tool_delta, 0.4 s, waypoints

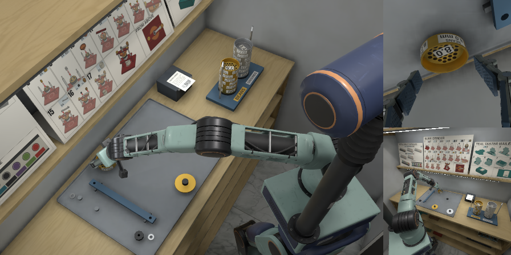R -329 1193 741, -40 82 41, -71 0 -70, 91. Base. Camera 1252, 0 81 59, 100 0 0

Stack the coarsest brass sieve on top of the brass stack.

R516500519500500500500 B500500500
